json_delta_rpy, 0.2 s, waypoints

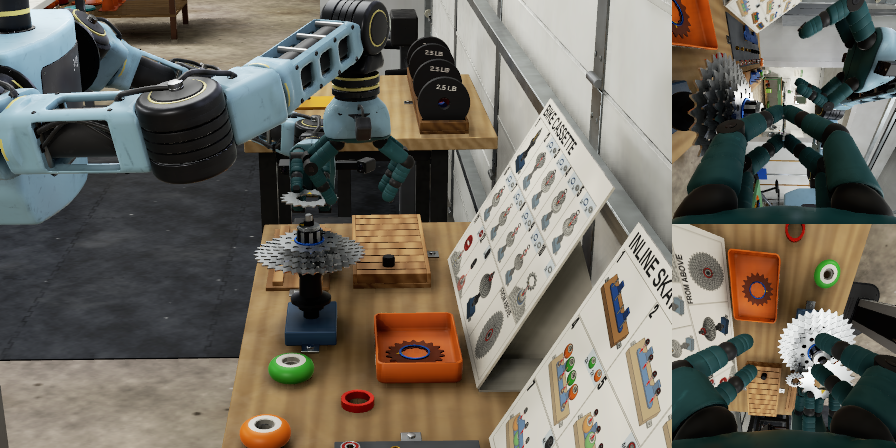R 509 -93 209, 1 0 -100, -99 -11 -1, 57, tips 18 -37 120, 19 37 119, -19 37 120, -19 -37 119. L 445 -7 188, 0 -100 -1, 0 -1 100, 0, tips 19 5 130, 19 -6 130, -19 -5 131, -19 6 130. Base. Camera 502 -1459 682, -1 94 -35, 100 1 -2

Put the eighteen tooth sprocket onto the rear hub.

{"right": {"position": {"x": -48.7, "y": 28.8, "z": 8.5}, "rotation": {"roll": 0.3, "pitch": 0.7, "yaw": -6.0}, "index": {"index_x": 0.0, "index_y": 0.0, "index_z": -0.1}, "middle": {"middle_x": 0.0, "middle_y": 0.1, "middle_z": -0.1}, "ring": {"ring_x": 0.0, "ring_y": -0.1, "ring_z": -0.1}}, "left": {"position": {"x": -0.7, "y": -14.8, "z": -1.5}, "rotation": {"roll": -0.6, "pitch": 0.3, "yaw": 0.2}, "thumb": {"thumb_x": 0.0, "thumb_y": -23.0, "thumb_z": -14.7}, "index": {"index_x": 0.0, "index_y": 34.7, "index_z": -26.3}, "middle": {"middle_x": 0.0, "middle_y": 35.6, "middle_z": -28.2}, "ring": {"ring_x": 0.0, "ring_y": -33.0, "ring_z": -25.0}}}
